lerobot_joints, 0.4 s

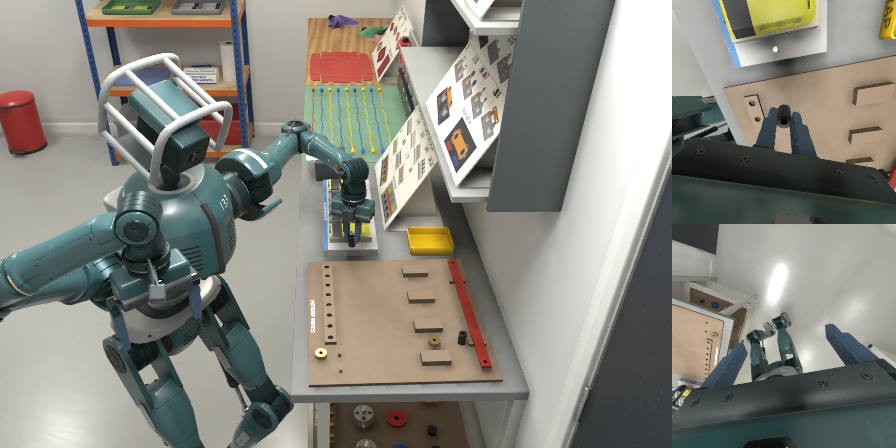R joints 150 58 -111 100 -53 115 -118, 348 -305 402, 0 0 -100, -30 -95 0, 110. L joints 100 112 -96 137 -90 95 130, 232 414 118, 0 -1 -100, 97 26 0, 19. Torso joints 393. Base. Camera 998 -727 1094, -48 67 -56, 81 59 1
{"right_j1.pos": 150.5, "right_j2.pos": 57.6, "right_j3.pos": -111.2, "right_j4.pos": 99.6, "right_j5.pos": -53.1, "right_j6.pos": 114.8, "right_j7.pos": -118.4, "right_grip.pos": 100, "left_j1.pos": 100.3, "left_j2.pos": 112.5, "left_j3.pos": -96.0, "left_j4.pos": 137.0, "left_j5.pos": -89.6, "left_j6.pos": 94.8, "left_j7.pos": 129.8, "left_grip.pos": 17, "t1.pos": 393.0, "forward.pos": 0.0, "left.pos": 0.0, "turn_left.pos": 0.0}

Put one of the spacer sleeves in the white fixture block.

{"right_j1.pos": 150.4, "right_j2.pos": 57.6, "right_j3.pos": -111.2, "right_j4.pos": 99.6, "right_j5.pos": -53.2, "right_j6.pos": 114.8, "right_j7.pos": -118.5, "right_grip.pos": 100, "left_j1.pos": 101.3, "left_j2.pos": 124.7, "left_j3.pos": -92.9, "left_j4.pos": 132.1, "left_j5.pos": -90.2, "left_j6.pos": 99.2, "left_j7.pos": 123.9, "left_grip.pos": 0, "t1.pos": 393.0, "forward.pos": -0.3, "left.pos": -0.1, "turn_left.pos": 0.0}
